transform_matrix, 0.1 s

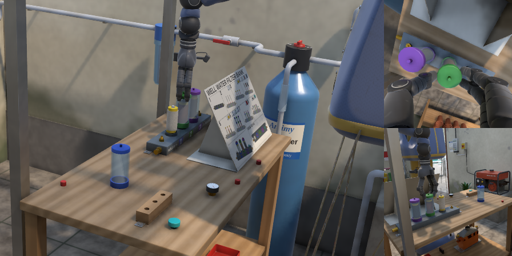R 801 -450 175, 0 -1 -100, -35 94 -1, 49, tips 0 -34 176, 15 36 178, -15 37 178. Base. Camera -21 1427 798, 36 -87 -35, -91 -41 8
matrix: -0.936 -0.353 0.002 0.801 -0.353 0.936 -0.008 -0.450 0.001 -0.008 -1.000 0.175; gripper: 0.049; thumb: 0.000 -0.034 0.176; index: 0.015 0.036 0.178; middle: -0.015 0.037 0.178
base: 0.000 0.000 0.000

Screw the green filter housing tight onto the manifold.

matrix: -0.998 0.067 -0.003 0.800 0.067 0.998 -0.007 -0.448 0.002 -0.007 -1.000 0.174; gripper: 0.034; thumb: 0.000 -0.016 0.171; index: 0.015 0.025 0.176; middle: -0.015 0.024 0.175
